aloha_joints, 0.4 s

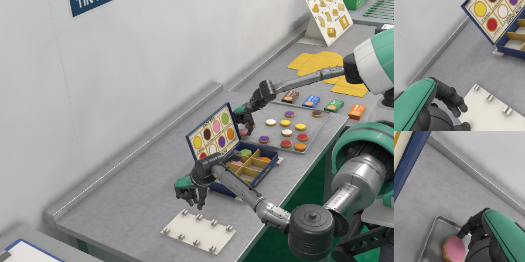R joints 90 45 -96 82 -124 54 -122, 648 -230 22, 0 0 -100, 99 -12 0, 25, tips 15 19 124, 15 75 125, 6 44 69, -10 40 61, -22 39 55. L joints 38 87 -28 112 88 -57 2, 486 359 130, 0 -1 -100, -93 36 0, 14, tips 15 -32 124, 23 -62 126, 7 -61 125, -10 -40 66, -21 -39 59. Torso joints 254. Base. Camera -230 1365 1089, 49 -71 -50, -84 -53 -7
[0.660, 1.521, -0.488, 1.946, 1.535, -0.991, 0.040, 0.15, 0.015, -0.032, 0.124, 0.023, -0.062, 0.126, 0.007, -0.061, 0.125, -0.010, -0.040, 0.066, -0.021, -0.039, 0.059, 1.573, 0.779, -1.684, 1.427, -2.171, 0.949, -2.135, 0.26, 0.015, 0.019, 0.124, 0.015, 0.075, 0.125, 0.006, 0.044, 0.069, -0.010, 0.040, 0.061, -0.022, 0.039, 0.055, 0.254, 0.000, 0.000, 0.000]

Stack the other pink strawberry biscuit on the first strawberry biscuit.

[0.660, 1.521, -0.488, 1.946, 1.535, -0.990, 0.039, 0.15, 0.015, -0.032, 0.124, 0.023, -0.061, 0.126, 0.007, -0.062, 0.125, -0.010, -0.040, 0.066, -0.021, -0.039, 0.059, 1.630, 0.820, -1.667, 1.680, -2.243, 1.174, -1.885, 0.11, 0.015, 0.024, 0.124, 0.016, 0.069, 0.125, 0.006, 0.045, 0.066, -0.010, 0.041, 0.060, -0.022, 0.041, 0.053, 0.254, 0.000, 0.000, 0.000]
